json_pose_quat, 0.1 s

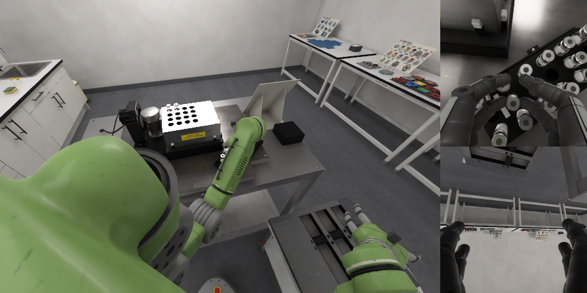R 500 -169 1177, 79 -22 -57, 28 96 0, 126, tips 18 -74 147, 18 74 147, -18 74 147, -18 -74 147. L 523 366 1116, 24 44 -87, 88 -48 0, 10, tips 18 14 145, 18 -12 145, -18 -16 146, -18 16 146. Base. Head 42 46. Camera 93 54 1683, 52 46 -72, 67 -74 0
{"right": {"position": [0.500, -0.169, 1.177], "rotation": [0.457, 0.124, 0.879, -0.063], "gripper": 0.126, "thumb": [0.018, -0.074, 0.147], "index": [0.018, 0.074, 0.147], "middle": [-0.018, 0.074, 0.147], "ring": [-0.018, -0.074, 0.147]}, "left": {"position": [0.523, 0.366, 1.116], "rotation": [0.131, -0.832, -0.491, -0.222], "gripper": 0.010, "thumb": [0.018, 0.014, 0.145], "index": [0.018, -0.012, 0.145], "middle": [-0.018, -0.016, 0.146], "ring": [-0.018, 0.016, 0.146]}, "base": [0.000, 0.000, 0.000], "head": [0.732, 0.803]}

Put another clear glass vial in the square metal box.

{"right": {"position": [0.500, -0.170, 1.177], "rotation": [0.456, 0.124, 0.879, -0.064]}, "left": {"position": [0.523, 0.365, 1.132], "thumb": [0.018, 0.015, 0.145], "middle": [-0.018, -0.011, 0.145], "ring": [-0.018, 0.011, 0.145]}}
